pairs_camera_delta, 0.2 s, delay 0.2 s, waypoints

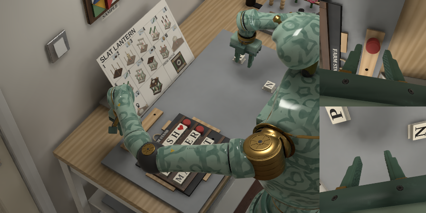R 330 -177 1886, 5 63 77, 82 42 -40, 44. L -115 104 1733, 6 64 76, -81 -42 42, 42. Base. Camera 1457, -5 -64 -76

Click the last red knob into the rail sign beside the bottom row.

R: position x=+0 y=+0 z=+0 rotation rx=-0.7 ry=+0.3 rz=+0.0 | L: position x=+1 y=+8 z=+9 rotation rx=+0.5 ry=-0.6 rz=+0.0 | base forward=+0 left=+0 turn_left=+0.0
